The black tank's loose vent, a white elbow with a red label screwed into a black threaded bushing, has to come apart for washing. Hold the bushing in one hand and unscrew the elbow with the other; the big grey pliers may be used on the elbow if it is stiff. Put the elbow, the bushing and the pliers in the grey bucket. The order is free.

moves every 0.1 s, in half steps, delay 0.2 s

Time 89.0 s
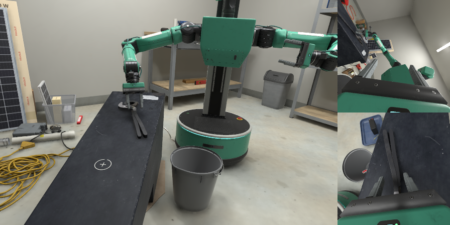C519 R462593519517587454404504472056e437524634 L640511528404485525523408531092e749498585

R501524494
R501522496
R502522498
R502520498
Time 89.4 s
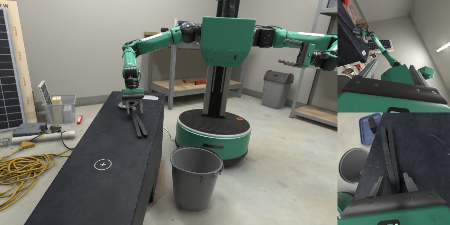C519 R462600516517587454404504471056e439528631 L640511528404485525523408531092e749498585

R502518500
R502512500
hold
hold
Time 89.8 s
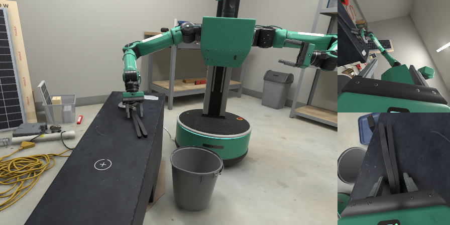C519 R462604515517587454404503471056e440531630 L640511528404485525523408531092e749498585

hold
R500504500500498500460
R500504500500498500460
R500504502500500500460
R500504500500500500470
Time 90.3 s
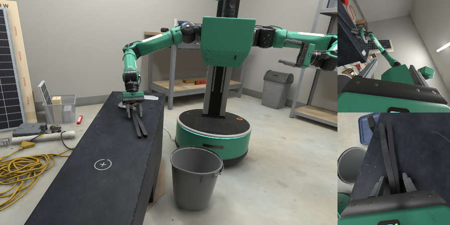C519 R462604515518587454405504470039e440531630 L640511528404485525523408531092e749498585

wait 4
R500496500
R500488500
R502480498
R502472498
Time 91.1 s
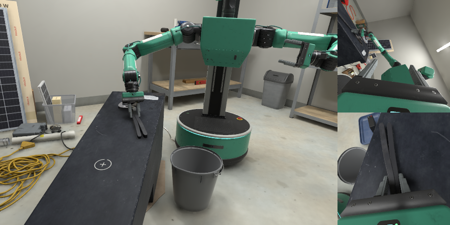C519 R462604515518587454405504471030e440531630 L640511528404485525523408531092e749498585

R501466496498500500500
R500466498
R498464500
R498466500
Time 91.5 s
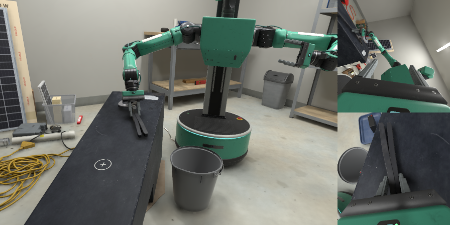C519 R462601515517588455405504470030e440530629 L639511528404485525523408531092e749498585

R500476500
hold
hold
hold
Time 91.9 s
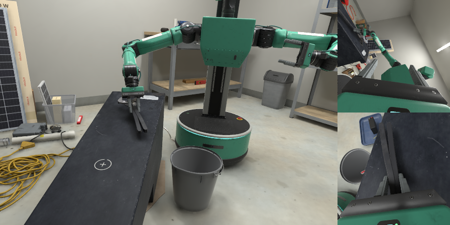C519 R462596515517587455405504471030e439528630 L639511528404485525523408531092e749498585

R500470500
R502448498
R507426495
R519420495498498502500
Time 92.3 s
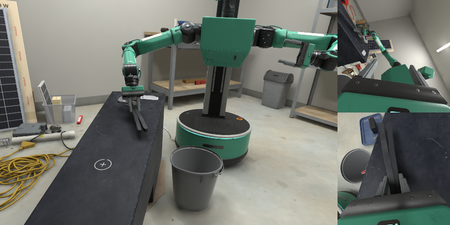C519 R462594514517588455404504471030e439528630 L639511528404485525523408531092e749498585

R535420492503496506500
R554430494505494507500
R568450495507492509500
R577466498509490509500
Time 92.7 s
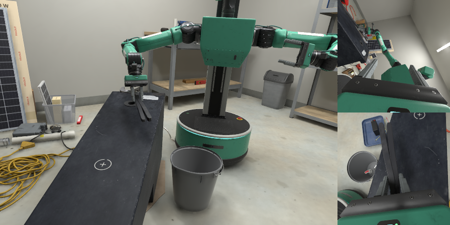C519 R467580513516589458405502469030e438524628 L639511528404485525523408531092e749498585

R583478499511490508500
R585482501512490510500
R585484501512490510500
R585486501512490510500
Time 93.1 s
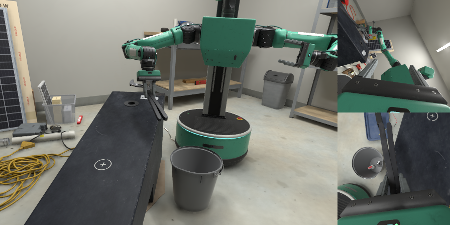C519 R483574512511594467407498463030e441527618 L639511528404485525523408531092e749498585

R583486501512490510500
R583486501512490510500e538510429
R583484501510490511500e543508426
R585484501510490511500e545508428
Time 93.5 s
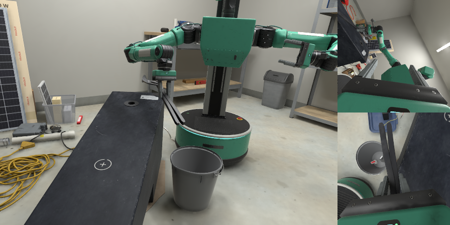C519 R501573512505597477410494456030e447531604 L640511528404485525523408531092e749498585

R583486501512490510500e551508427
R583486501514490510500e555506427
R581492499514490510500e560506430
R579502500514490510500e562502432
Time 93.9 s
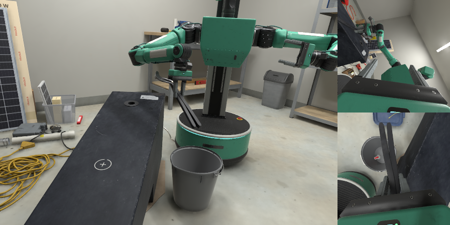C519 R518572512498599487414492450030e457533589 L640511528404485525523408531092e749498585

R571522503514488512500e559490436
R557540503514488514500e554490445
R537558504514488514500e550504460
R519570505514488512500e545518475
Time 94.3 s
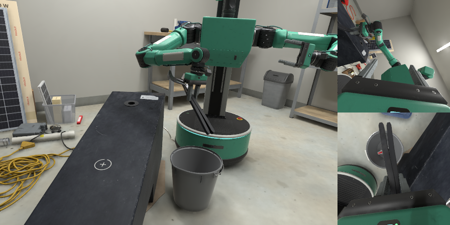C519 R534576512489599499419490442030e469533575 L640511528404485525523408531092e749499585

R505574505514490512500
R499572504512492510500
R497572505512492510500
R499566504512492510500
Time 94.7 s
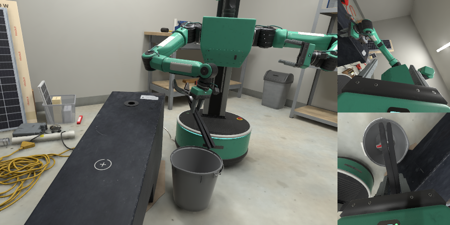C519 R538593512479597509425490434030e478535569 L640511528404485525523408531092e749498585

R499552504509494509500
R498534502505496505500
R500514500
R500498500500498500500
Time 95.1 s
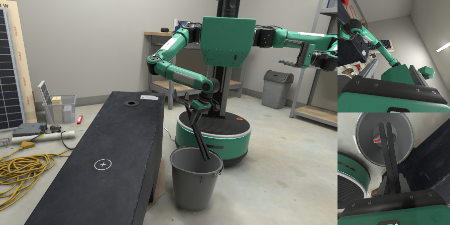C519 R537607513472595516429491430030e485540567 L640511528404485525523408531092e749498585

hold
hold
R500492502
R500492502500500502500
R500496502e505504495 L498502502e499508496
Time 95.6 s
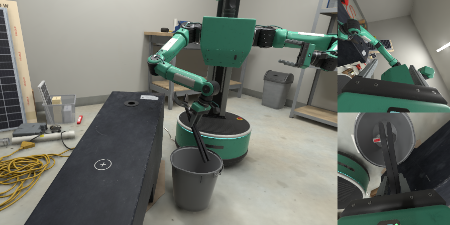C519 R537609513472595516430491429030e486541567 L640511528404485525523408531092e749498585

R500510500e504518497 L498516502e499520496
R500526500e502532498 L500532502e499534496
R500534502e502540498 L500538502e499542496
R500530502e502538498 L498536502e499542496
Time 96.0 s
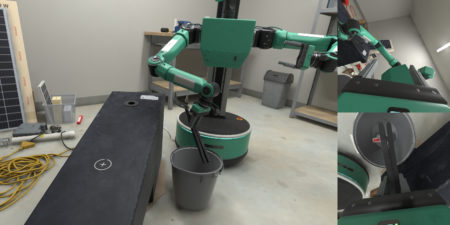C519 R537612513471594516430491429030e486543567 L640514528404485525523408531092e749500585

R500516500e502526498 L499524504e499530496
hold
hold
hold
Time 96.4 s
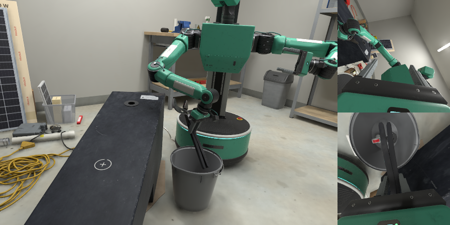C519 R537619513471594516430491429030e486551567 L640521528404485525523408531092e749508585

hold
hold
R500512502
R502534500
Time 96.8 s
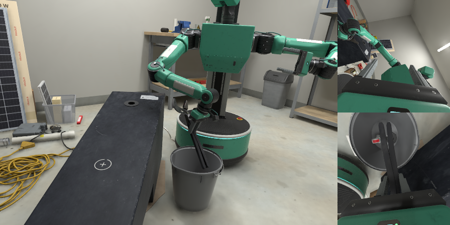C519 R537618513471594516430491429030e486551567 L640521528404485525523408531092e749508585

R502556502
R502564500
R500572500
R502574500
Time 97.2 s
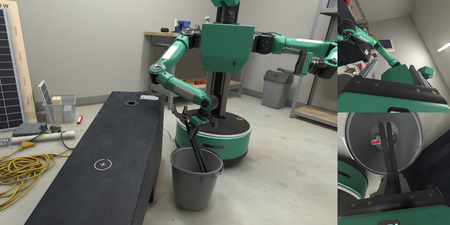C519 R538628513471594516430491429030e488554567 L640521528404485525523408531092e749508585

R502576500
R502574500
R502574500
R502574500
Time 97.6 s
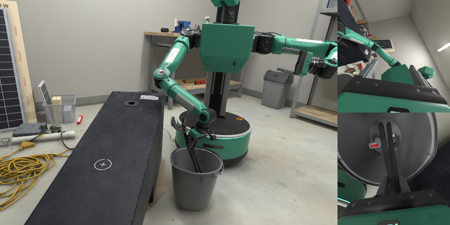C519 R538646513471594516430491429030e494560569 L640521528404485525523408531092e749508585

R502566498
R504556497
R504540497
R504528499
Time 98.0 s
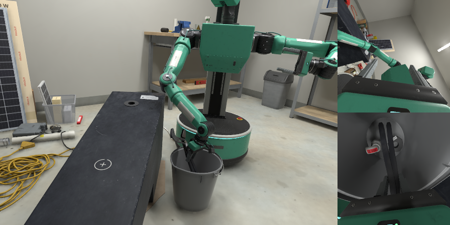C519 R538662512471594516430491429029e503566569 L640521528404485525523408531092e749508585

R502518498
R502516498
R504516497
R504514497
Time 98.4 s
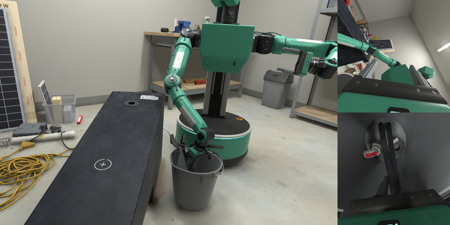C519 R538670512471594516430491429029e510569570 L640521528404485525523408531092e749508585

R503514495
R503514495
R503514495
R503512495
